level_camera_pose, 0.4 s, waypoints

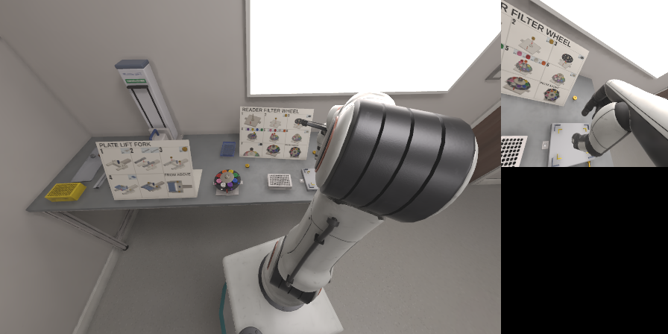R 329 556 582, 0 100 0, 45 0 89, 30, tips 22 29 176, 22 98 178, 9 62 105, -14 57 93, -30 56 85. Base. Camera 767, 0 76 65, 100 0 0
R582639395500600500545500589030t500500500i500500500m500500500r500500500l500500500 B500500500

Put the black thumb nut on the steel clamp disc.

R618650388500600500535500593024t500506500i499500500m500500501r500500501
